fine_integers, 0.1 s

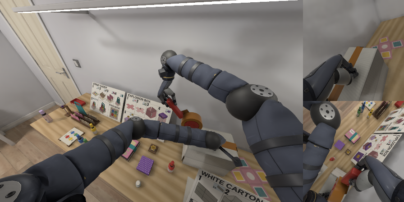R 543 28 1223, -17 -64 -75, 2 75 -66, 16, tips 12 31 124, 17 61 125, 2 62 125, -12 54 122, -27 57 109. L 490 -240 1006, 8 -7 -99, -75 65 -11, 0, tips 14 -48 122, 22 -46 124, 5 -49 124, -13 -51 122, -28 -53 110. Base. Camera 130 24 1568, 75 21 -63, 27 -96 0
54281,2754,122285,-1132,-27999,10448,1591,1161,3087,12390,1677,6134,12520,188,6222,12518,-1231,5391,12155,-2706,5714,10857,49045,-24032,100625,-12838,28152,-1516,0,1365,-4840,12154,2160,-4631,12403,514,-4889,12397,-1264,-5106,12154,-2798,-5332,10961,0,0,0

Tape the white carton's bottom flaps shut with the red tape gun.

54468,3057,122122,-1206,-27882,10904,108,1608,6480,10901,1957,3890,11615,373,5213,12109,-1232,5407,12162,-2709,5710,10858,49199,-23833,99515,-12923,28151,-1348,0,1948,-7584,10515,1883,-3135,11561,517,-4090,11977,-1262,-5127,12149,-2793,-5328,10962,1,0,-3
